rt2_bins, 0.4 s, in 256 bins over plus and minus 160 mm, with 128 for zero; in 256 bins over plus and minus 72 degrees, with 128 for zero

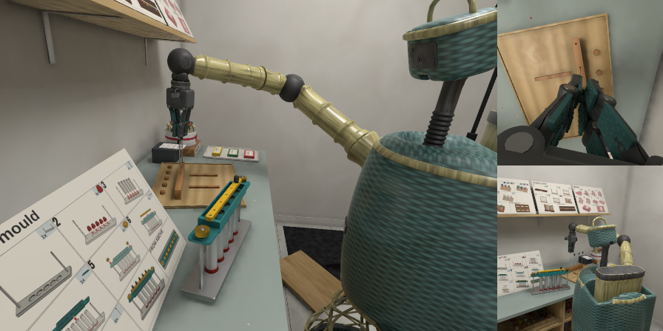R 799 -61 238, 2 2 -100, 100 4 2, 8. Base. Camera 282 745 474, 28 -89 -35, -94 -33 8

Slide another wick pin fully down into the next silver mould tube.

0 128 128 132 128 128 128 255 128 128 128
